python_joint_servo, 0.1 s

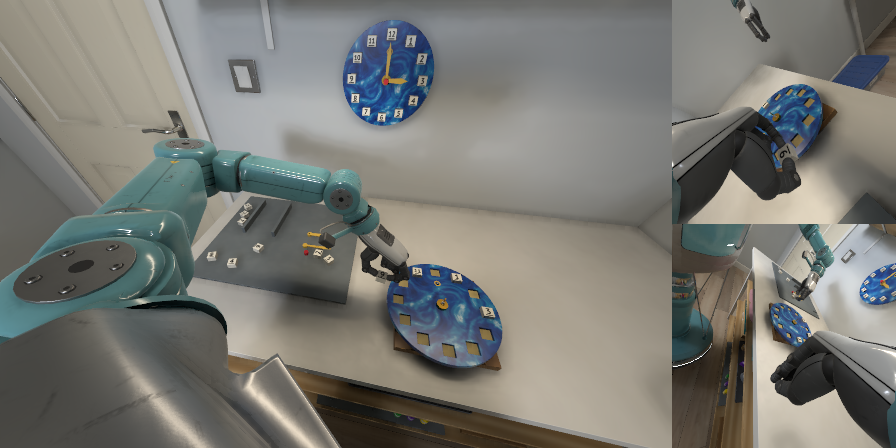R joints 87 58 -71 91 115 -78 -60, 502 -261 143, 0 0 -100, 0 100 0, 0, tips 11 43 121, 22 48 125, 3 51 126. L joints 90 70 -90 122 89 -48 -14, 437 212 80, -1 1 -100, -45 89 1, 9, tips 18 -30 107, 18 -62 109, 6 -45 63. Torso joints 240. Base. Head 47 41. Camera 153 61 503, 52 55 -66, 73 -68 0
right.servo_j([1.523, 1.015, -1.241, 1.581, 2.007, -1.369, -1.051])
right.gripper.move(0.000)
right.move_thumb(0.011, 0.043, 0.121)
right.move_index(0.022, 0.048, 0.125)
right.move_middle(0.003, 0.051, 0.126)
left.servo_j([1.564, 1.214, -1.568, 2.130, 1.561, -0.838, -0.237])
left.gripper.move(0.009)
left.move_thumb(0.018, -0.030, 0.107)
left.move_index(0.018, -0.062, 0.109)
left.move_middle(0.006, -0.045, 0.063)
torso.move(0.240)
base.move(0.000, 0.000, 0.000)
head.move(0.819, 0.715)

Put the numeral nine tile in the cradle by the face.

right.move_thumb(0.010, 0.042, 0.121)
right.move_index(0.022, 0.047, 0.125)
right.move_middle(0.003, 0.050, 0.126)
left.servo_j([1.554, 1.094, -1.636, 2.149, 1.262, -0.779, 0.156])
left.gripper.move(0.000)
left.move_thumb(0.017, -0.035, 0.104)
left.move_index(0.019, -0.054, 0.105)
